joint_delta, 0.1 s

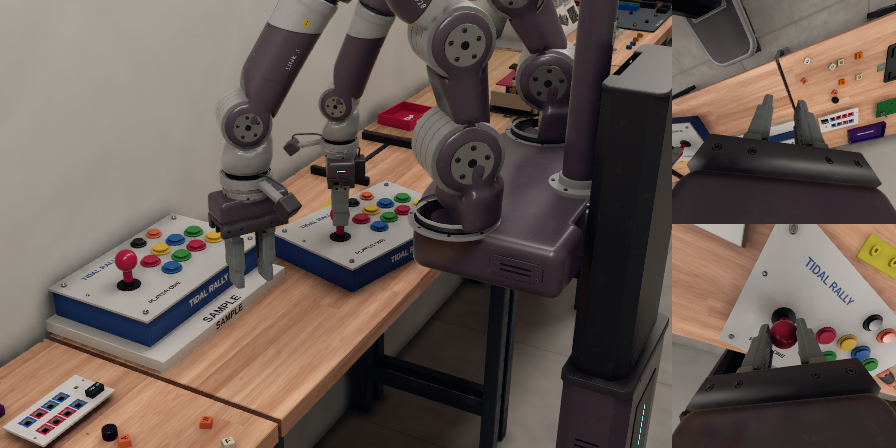R joints -18 24 46 89 0 21 165, 402 -80 107, 0 0 -100, 54 -84 0, 35. L joints 44 6 21 122 0 32 -75, 269 393 249, 0 0 -100, 50 86 0, 32. Torso joints 838. Base. Camera -410 1328 893, 45 -77 -44, -87 -50 -1

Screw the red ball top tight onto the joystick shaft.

R500504501498501499498495 L499500500500500501501500 B500500500
